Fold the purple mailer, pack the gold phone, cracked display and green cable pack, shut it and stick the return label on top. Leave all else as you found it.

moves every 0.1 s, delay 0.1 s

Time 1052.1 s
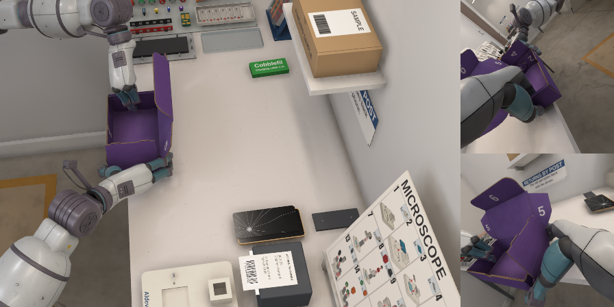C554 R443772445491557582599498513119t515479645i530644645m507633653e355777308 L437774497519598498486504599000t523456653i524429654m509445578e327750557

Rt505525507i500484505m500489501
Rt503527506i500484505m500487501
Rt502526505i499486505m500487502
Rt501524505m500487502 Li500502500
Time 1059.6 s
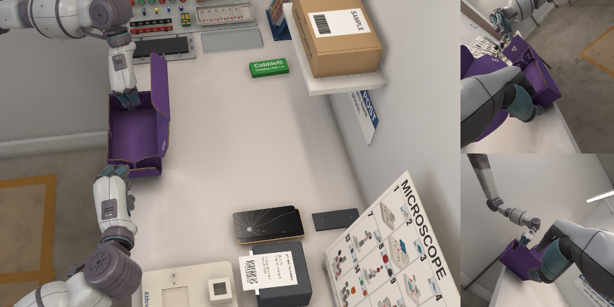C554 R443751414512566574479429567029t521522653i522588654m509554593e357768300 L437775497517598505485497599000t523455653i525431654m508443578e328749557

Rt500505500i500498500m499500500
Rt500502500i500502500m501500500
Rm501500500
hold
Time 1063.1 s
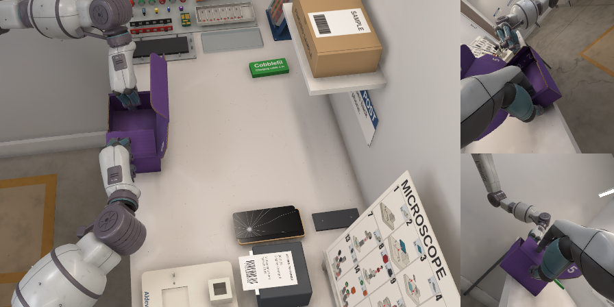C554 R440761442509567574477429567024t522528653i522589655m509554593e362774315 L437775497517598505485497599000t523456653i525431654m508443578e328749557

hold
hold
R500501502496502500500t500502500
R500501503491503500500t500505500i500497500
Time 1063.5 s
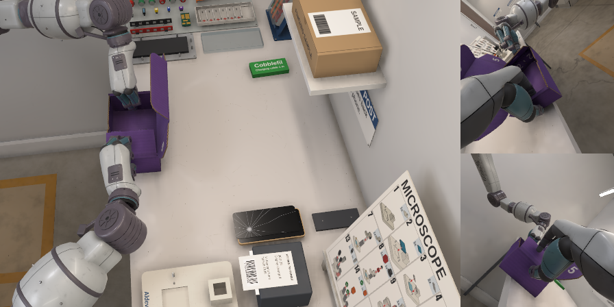C554 R440761442509568573478430568024t522528653i522590654m509554593e363774316 L437775497517598505485497599000t523456653i525431654m508444578e328749557

R499500504488504499500
R499500504488504499500e512477489
R500502503488503500500i501496500
R501502503488503500500
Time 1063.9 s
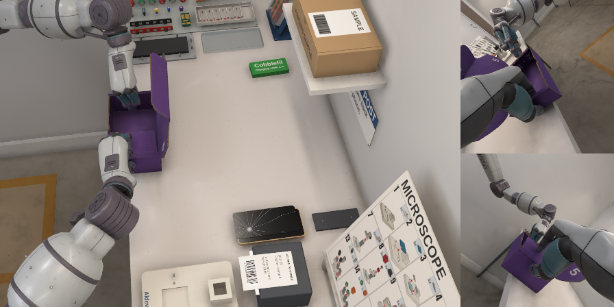C554 R440762443514579560481442579019t522532653i522589654m509554593e367766312 L437775497517598505485497599000t523455653i525431654m508443578e328749557

R501503503488503500500
R501503502488503500500i500496500
R501504503487503500500i500496500
R501505504485503500500t500505499i500495499m500500499
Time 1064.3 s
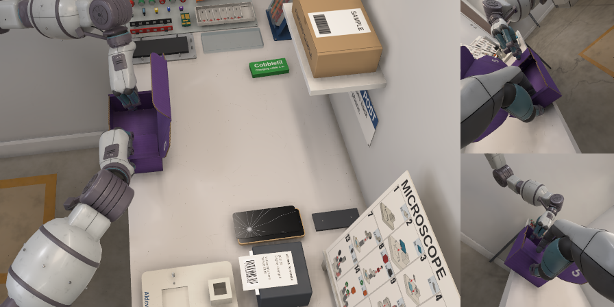C554 R440763443516588545485457589018t522532653i522588655m509554593e372758311 L437775497517598505485497599000t523455653i525431654m508443578e328749557

R501504505484503500500t501513497i502488497m500500496
R500504504485504500500t500511498i501490498
R500503503490503500500t500503500i500497500m500500496
Rm500500496
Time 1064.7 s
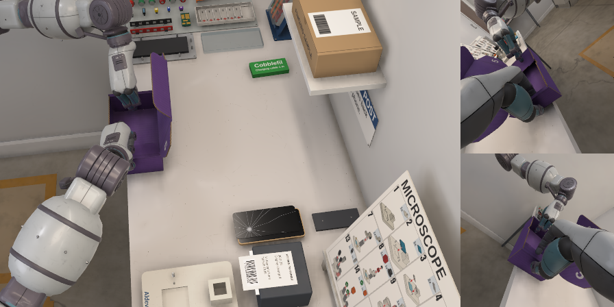C554 R440765444518595524490477597008t522540652i523581653m509554589e379750313 L437775497517598505485497599000t523455653i525431654m508444578e328749557

hold
Rt500503500i500497500m500500497
R500502501499500500500t500502500i500498500m500500497
R500503502495500500500t500501500i500499500m500500498
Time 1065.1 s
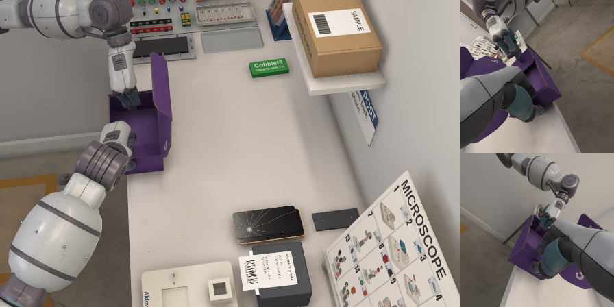C554 R440765444518596523490479597008t522539653i523582654m509555585e380748314 L437775497517598505485497599000t523455653i525431654m508444578e328749557

R501505503491501500500t501499500i500501500m499500500
R501507504489502500500m500500502e512485510
R501507504488502500500t501499500i500502500m500500503
R501508503487502500500t500499500m500500503
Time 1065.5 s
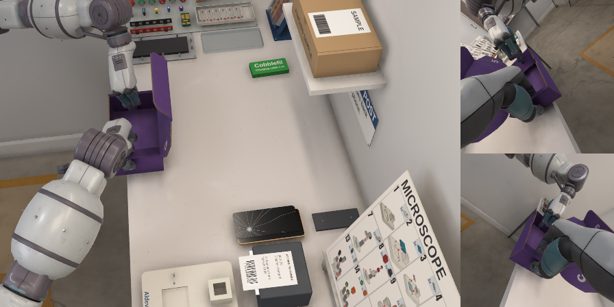C554 R440766445519598510492491599010t522538653i523582654m509554585e383744317 L437775497517598505485497599000t523455653i525431654m508444578e328749557

R501508504487503500500m500500503
R500508504487503500500m500500503
R500507503487502500500m500500503
R500508503486502500500
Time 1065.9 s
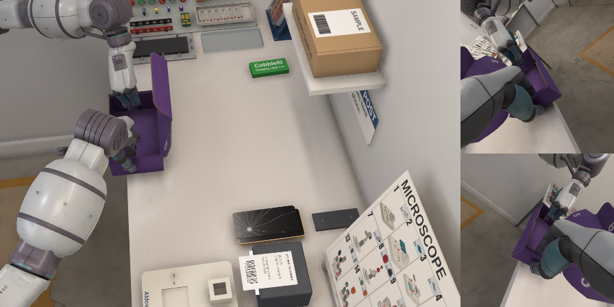C554 R441769445519598491496510599012t522537653i523584654m509554589e388739324 L437775497517598505485497599000t523455653i525431654m508444578e328749557

R501507503487502499500
R501504502492501499500m500500501
hold
R500501500i500500501
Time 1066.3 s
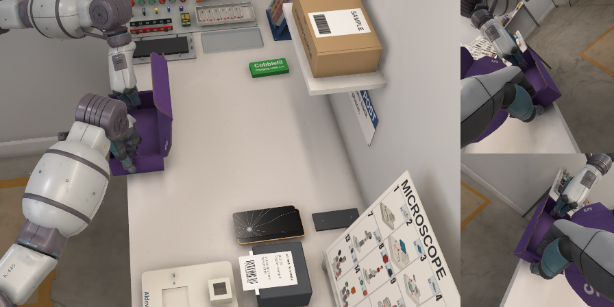C554 R441771445520595476498525597012t522536653i523584654m509554590e392734331 L437775497517598505485497599000t523455653i525431654m508444578e328749557

hold
Rt500502500i500498500m500500501
Rt500505499i500494499m500500499
R500501499t500506499m500500498
Rt500507499i501494499m500500496
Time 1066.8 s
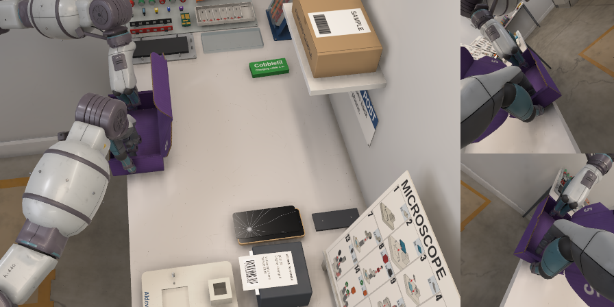C554 R441771445520595476498525597011t522537653i523583655m509554590e392734331 L437775497517598505485497599000t523455653i525431654m508444578e328749557

Rt501507498i501493498m500500496
R501500499t501508498i501492498m500500496
Rt501509498i501491498m500500496
hold
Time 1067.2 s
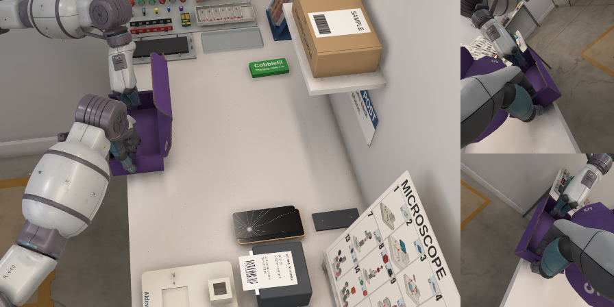C554 R441771445520595476498525597008t522539653i523581654m509554586e392734330 L437775497517598505485497599000t523455653i525431654m508444578e328749557

R500500500t501510498i502490498m500501497
R500499499504500501500t501511497i502489497m500501497
R500498498508499501500t501512497i502488497m500501497
R500498496510498501500t501513496i502487496
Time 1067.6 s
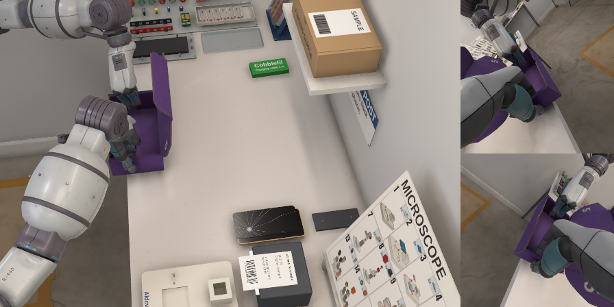C554 R441771445519596480498521598007t522540653i524580654m509555582e392735329 L437775497517598505485498599000t523455653i525431654m508444578e328749557

R500498497510498501500m500500498
R500498497510498501500t501511497
R501498497509498501500i501489497
R500499498506499501500
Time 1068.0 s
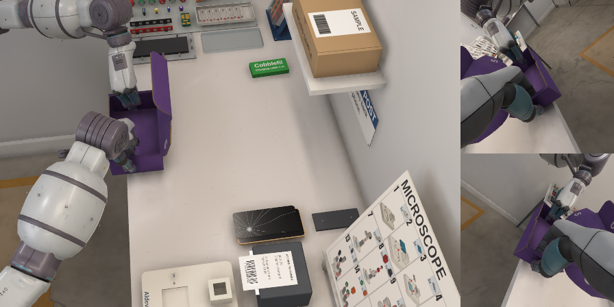C554 R441770444518598495494506600004t522542652i524579654m509555579e388740323 L437775497517598505485498599000t523455653i525431654m508444578e328749557

R500500500
hold
hold
hold
R500500499506499500500
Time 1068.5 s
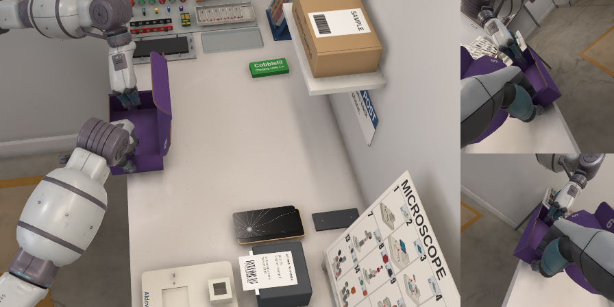C554 R441770444517598499494502600004t522542652i524578654m509555579e386741321 L437775497517598505485498599000t523455653i525431654m508444578e328749557

R500499498511498501500e490509486
R500500497508499501500t501513496i502489497m500501499
R501499499t501511497i502490498
R500500501i501490498
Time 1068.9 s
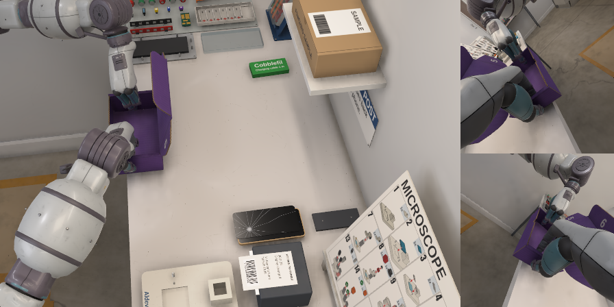C554 R441769444516598509492493599003t522543652i524577654m509556579e384744318 L437775497517598505485498599000t523455653i525431654m508444578e328749557

Rt501510497
Rt501514496i501487496
Rt502513496i502489496
Rt501511497i501491497
hold
R500500500501499500500
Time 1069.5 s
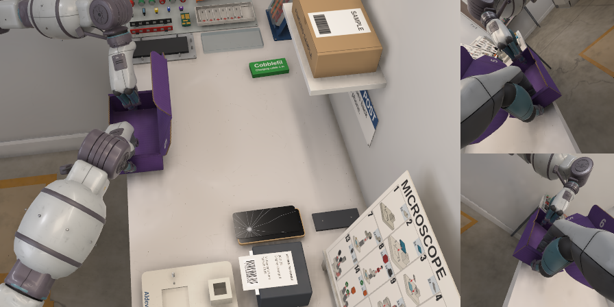C554 R441769444516598509493492599004t522543652i524577654m509556578e384744318 L437775497517598505485498599000t523455653i525431654m508444578e328749557

R500500499506499500500
R501499497510499501500t502512496i502489497
R501499498508499501500
Rt501510497i501490497
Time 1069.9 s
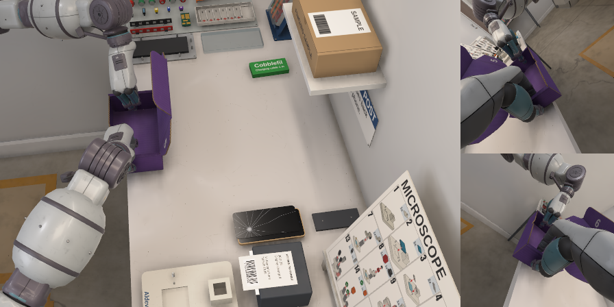C554 R441769443515597518491483598003t522544652i524577654m509556578e381746315 L437775497517598505485498599000t523455653i525431654m508444578e328749557

Ri501490497
Rt502512496i502487496
Rt502516495i503484495
Rt502519493i503481493
Rt503521492i504478492
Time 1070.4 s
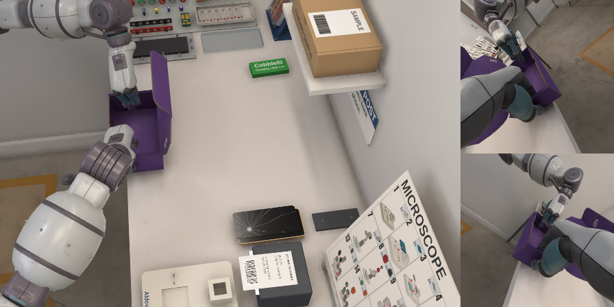C554 R441769443515597519491482598003t522544652i524577654m509556578e381747315 L437775497517598505485498599000t523455653i525431654m508444578e328749557

Rt503524491i504476491
R500500500501499500500t503525490i504474490
R500500499506499500500
R500500498510498501500
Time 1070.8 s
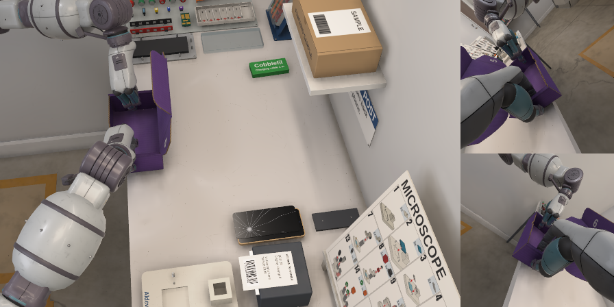C554 R441769443515597520491482598002t522544652i524576654m509556578e381748315 L437775497517598505485498599000t523455653i525431654m508444578e328749557

R499500498508498501500t503522492i504478491
Rt504524490i505474489
hold
Rt503524491
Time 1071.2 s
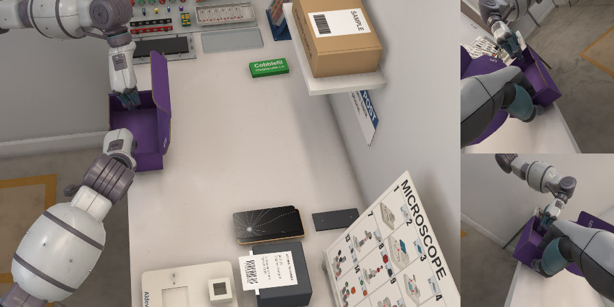C554 R440769443514595529489473596001t522545651i524576654m509556578e378751313 L437775497517598505485498599000t523455653i525431654m508444578e328749557

Rt502523491
hold
Rt502523491i503478491
Rt502524491i503479492
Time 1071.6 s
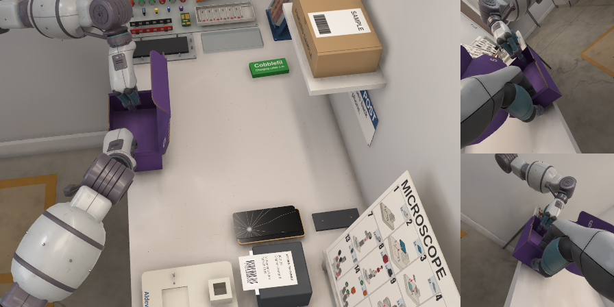C554 R440769443514595529489473596000t524547651i525571652m509556578e378751313 L437775497517598505485498599000t523456653i525431654m508444578e328749557

R500500502499500500500t501521492i502482493
R500502503494501500500t501515496i502488496
R500504504488502499500t500511497i501491497
R500505505485503498500t500508498i501494498
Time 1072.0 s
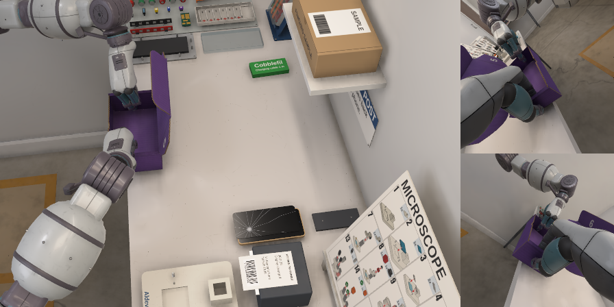C554 R440769443514596525490476597000t523547651i524571653m509556578e379750314 L437775497517598505485498599000t523456653i525432654m508444578e328749557

R499506505485503499500t500506498i500497499
R499509504490502499500t500505498i500498499
R500513502t500504499i500499500
R500515501499500500500t501504499i500501500
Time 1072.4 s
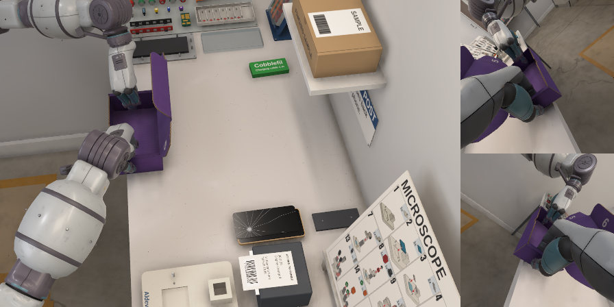C554 R440771444517598506493495600000t522545652i525571653m509556578e384744318 L437775497517598505485497599000t523456653i525432654m508444578e328748557

R500515501
R500518501t502504499i500501500
R500521500t500504499
R500520500
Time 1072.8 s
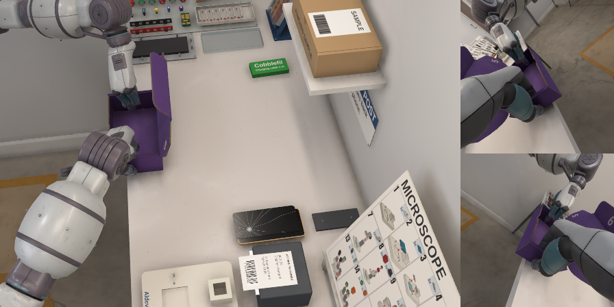C554 R441774444518598506493495600000t522544652i525572653m509557576e383746319 L437775497517598505485497599000t523456653i525432654m508444578e328748557

Rt500505499m500499503
hold
hold
hold
hold
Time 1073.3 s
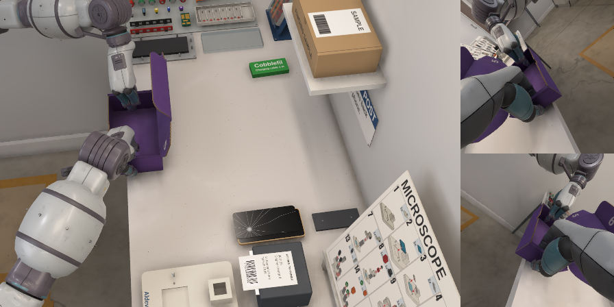C554 R441774444518598506493495600002t522542653i524572653m509557575e383746319 L437775497517598505485497599000t523456653i525432654m508444578e328749557

hold
hold
Rt500505499
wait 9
R500509498e499500497
R500500498e501496497
R500499499t501506498
R500500500
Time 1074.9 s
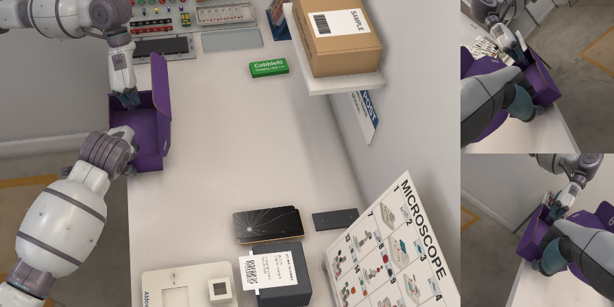C554 R440773444517598505493496600000t522543653i524572653m509556577e384745318 L437775497517598505485497599000t523456653i525432654m508444578e328749557

R500500501501500500500
Rt500505499
hold
B501500500
B508497500
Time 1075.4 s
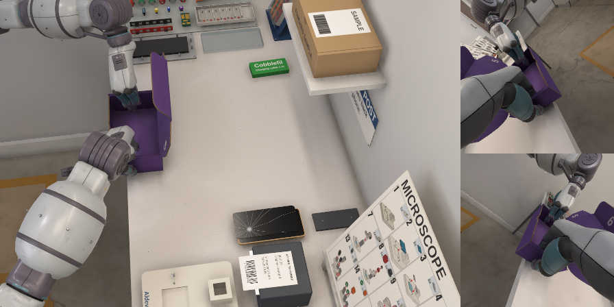C554 R440773444517598506493495600000t522544653i524572653m509556578e384745318 L437775497517598505485497599000t523456653i525432654m508444578e328749557

Ri500499500 B521491500
B535484500
B546480500
B551478500
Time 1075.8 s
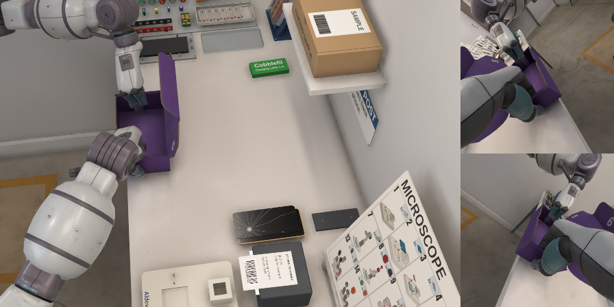C554 R448773442518598506493495600000t522544653i525572653m509556578e392745316 L445774496518598505485498599000t523456653i525432654m508444578e336749555

R501501500 B551478500
B544481500
B533486500
B519492500
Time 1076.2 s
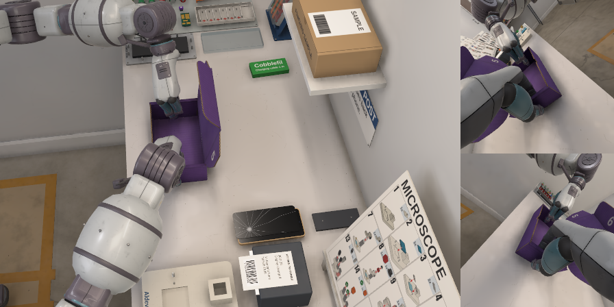C554 R471773435517598506493495600000t522544653i525572653m509556578e414745310 L468775489517598505485497599000t523456653i525432654m508444578e359748549

hold
hold
Lt502481493i502513495
hold
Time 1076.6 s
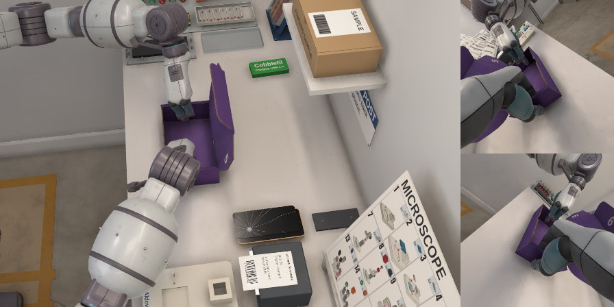C554 R476773434517598506493495600000t521544653i524572653m509556578e419745308 L473775488517598505485497599000t523456653i525432654m508444578e364749547

hold
hold
hold
R500500500 L500500500t501485495i501510496
R500499500t500503499i499501501m500500502 L500499500t500494499i500504499
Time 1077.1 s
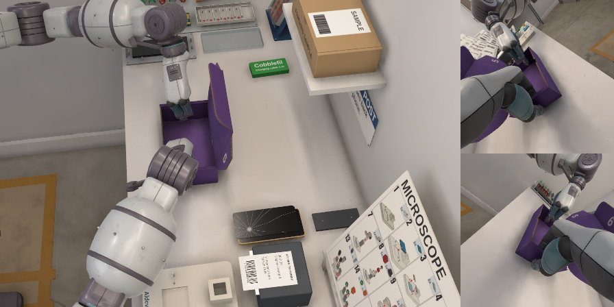C554 R476773434517598506493495600000t521544653i524572653m509556578e419745308 L473775488517598505485497599000t523456653i525431654m508444578e364749548

Rt500497500i499505501m500499506 Lt500501500i501500500
Rt500493501i499507502m500497510 Li500499500
Rt500492500i499506501m499499509 Lt500501500
R500501500m499500507 L500499500i499499500
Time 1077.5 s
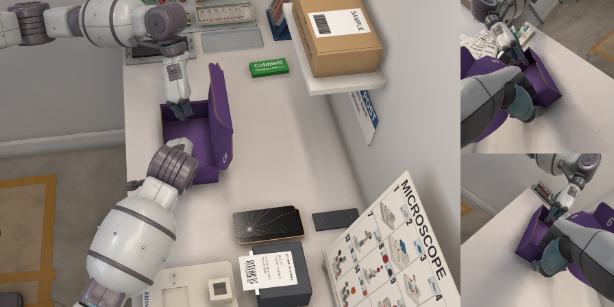C554 R476773434517598506493495600005t521540653i524577655m509554584e419745308 L473774488517598505485498599001t523458653i525430654m508444579e364748548

R501498500m499501507 L501495500t501502500i500497500
R500493500500500499500t500499500m500501507 L499490500500500499500t500505499i499493500m500500502
R495485500500500494500m500501508 L493483499501500494500t499506499i499492500m500502508
R489477499501500488500m500501503 L486477499501500488500t499504500m500501506
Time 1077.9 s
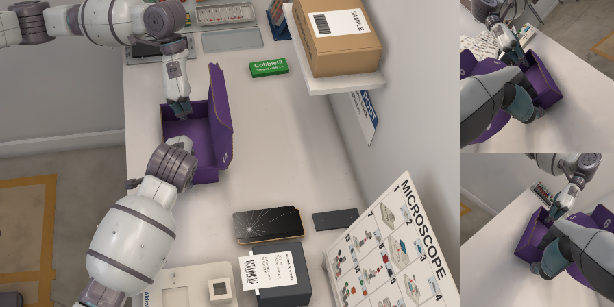C554 R476770434519598506493495600011t521536653i523580655m508554592e419744308 L472772488519598505485498599006t523461653i525426654m508444580e364748548

R483469498501500486500m500500501 L480469499501500486500m500501508
R482466498501500488500m500500498 L480466498501500488500i499498501m500499505
R489477499501500493500 L488478499501500493500t499500500m500498504
L497494500m500500503
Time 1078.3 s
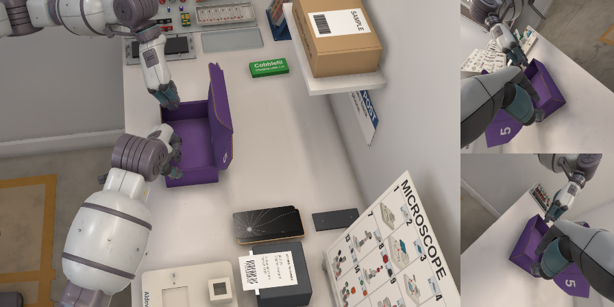C554 R470757434536593508492495600011t521536653i523579655m508555594e418741303 L465758487536593508484498599011t522464653i523420655m508445589e354746555

Lm500500502
hold
R499499498501502500500 L498499501499498500500m500500502
R494495489505511501500 L491495509494489499500
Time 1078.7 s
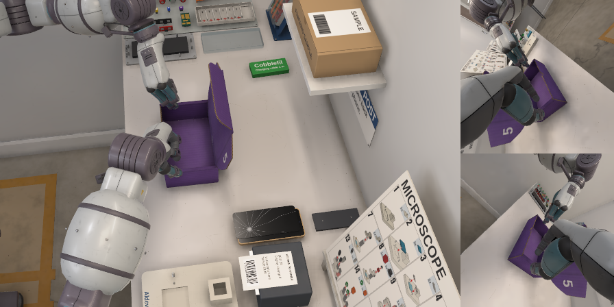C554 R470757434536593508492494600011t521536653i523579655m508555593e418740302 L466758487537593507484498599012t521464653i523420655m508445591e353745556

R490492478510521503500 L484492518488479499500m500501502
R487491473512526504500 L480490523485474499500e448493524
R487490473513527504500 L479490523484473499500
R488491473513527504500 L480490523484472499500
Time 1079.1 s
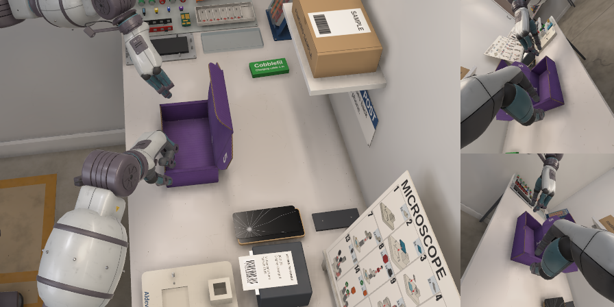C554 R466754425535593510523481595011t521536653i523579655m508555593e411744293 L459755494536593503455514588011t521464653i523420655m508446593e340744562

R488492473512527504500 L481492523485472500500
R488491474512527504500 L481491523485473500500
R488491474512527505500e481512486 L480491524485473500500
R488492474511527505500 L480491523485473501500
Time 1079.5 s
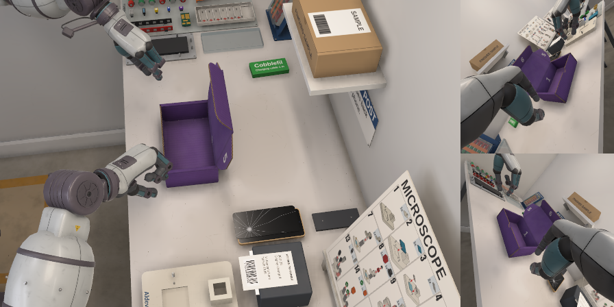C554 R461750414534593515559467574011t521536653i523579655m508555593e400750283 L451751504536593497424531558011t521464653i523420655m508446593e318737570

R488492474511527505500 L481492522485473502500
R490493477510525505500 L483493520487475502500
R491494479508522505500 L485493518489478502500e473454509
R493495483506517504500 L488494514491483502500e481445508
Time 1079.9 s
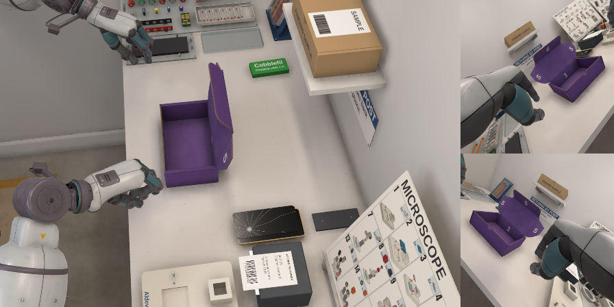C554 R456746403533593518583463541011t521536653i523579655m508555593e394755280 L443747512536593492409537519011t521464653i523420655m508446593e301724575

R496497491503510502500 L493497508495491501500
L498500502498497501500
hold
hold
